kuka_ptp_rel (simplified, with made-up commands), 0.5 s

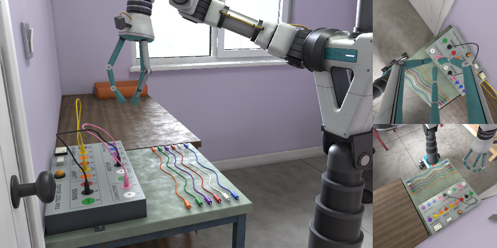R joints 119 31 -96 97 105 -85 133, 644 -68 302, 17 10 -98, 37 -93 -3, 21, tips 0 -17 200, 14 9 200, -15 8 199. Torso joints 314. Base. Camera 767 720 474, -31 -91 -29, -95 32 -1

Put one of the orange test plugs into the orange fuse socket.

PTP_REL {A1 -7.81, A2 14.85, A3 1.21, A4 18.69, A5 1.25, A6 16.32, A7 11.66}
GRIP(21.0)
SET_torso({t1 -1.8})
